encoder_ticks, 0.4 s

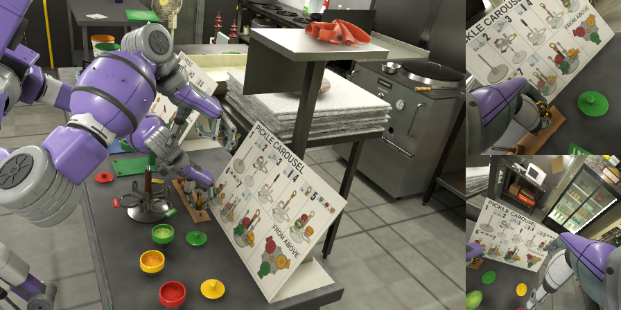R joints 122 46 -62 99 -108 100 -133, 541 -196 363, 0 0 -100, 100 0 0, 96, tips 15 -12 123, 23 106 124, 6 106 125, -10 40 66. L joints 84 20 -70 93 28 -83 64, 578 13 51, 3 1 -100, -100 0 -3, 14, tips 15 -33 124, 24 -62 125, 6 -61 124, -10 -42 57. Torso joints 453. Base. Camera 454 -907 748, 19 85 -49, 98 -16 11
3439,2573,1342,3177,821,3181,532,96,15,-12,123,23,106,124,6,106,125,-10,40,66,3001,2281,1257,3108,2362,1105,2780,14,15,-33,124,24,-62,125,6,-61,124,-10,-42,57,453,0,0,2048

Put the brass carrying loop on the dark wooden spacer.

3440,2573,1343,3177,821,3182,531,96,15,-12,123,23,106,124,5,106,125,-10,40,66,3038,2340,1281,3221,2479,1127,2637,0,16,-43,121,23,-56,123,6,-57,123,-10,-43,56,453,0,0,2048
